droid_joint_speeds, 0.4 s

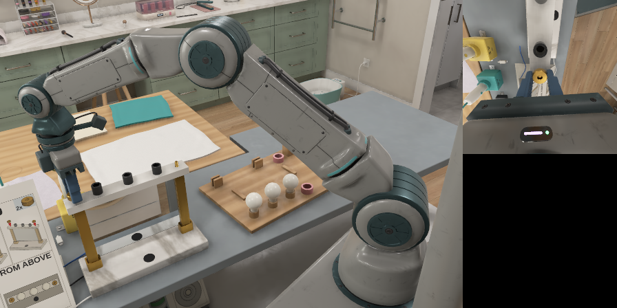R joints -25 44 6 68 -4 69 130, 611 303 244, 0 0 -100, -99 15 0, 27. Torso joints 601. Camera -158 560 759, 62 -59 -51, -71 -70 -5

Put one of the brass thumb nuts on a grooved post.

[0.05, 0.02, 0.10, -0.02, -0.09, 0.03, -0.45, 0.67, 0.000]
